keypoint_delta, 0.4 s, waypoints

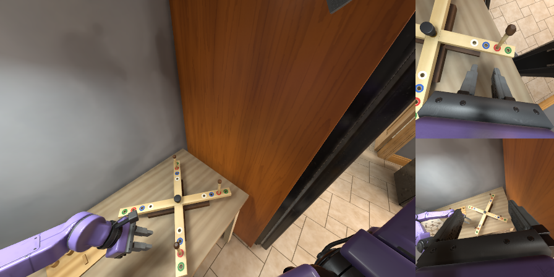R 171 -42 278, -61 61 50, 72 15 68, 94. L -215 591 155, 53 84 12, 23 0 -97, 31. Base. Camera 1565, 0 63 78, 100 0 0

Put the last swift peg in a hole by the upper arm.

R500500500 L451509486493499569448499546 B500500500
